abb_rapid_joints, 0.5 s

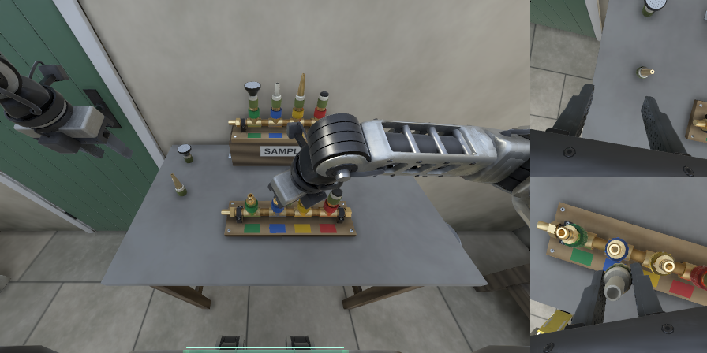R joints 75 34 -82 131 -118 90 65, 353 -51 155, 30 17 -94, 50 -87 0, 28. L joints 104 79 -97 120 -97 79 41, 425 340 222, 34 0 -94, 0 -100 0, 54. Torso joints 474. Base. Head 0 49. Camera 118 0 494, 66 0 -75, 0 -100 0
T_ROB_R: MoveAbsJ [75.3,33.8,-82.0,131.2,-117.6,89.7,64.9], vmax, fine, tool0;
T_ROB_R: g_MoveTo 27.7;
T_ROB_L: MoveAbsJ [104.2,79.4,-97.3,119.7,-97.4,79.2,40.8], vmax, fine, tool0;
T_ROB_L: g_MoveTo 54.3;
Set_torso [474.5];
Set_base [0.0,0.0,0.0];
Set_head [0.0,49.0];

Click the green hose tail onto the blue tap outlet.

T_ROB_R: MoveAbsJ [75.2,31.3,-82.2,125.6,-118.1,88.2,62.2], vmax, fine, tool0;
T_ROB_R: g_MoveTo 0.3;
T_ROB_L: MoveAbsJ [104.2,79.4,-97.3,119.7,-97.4,79.2,40.9], vmax, fine, tool0;
Set_head [-0.1,48.9];
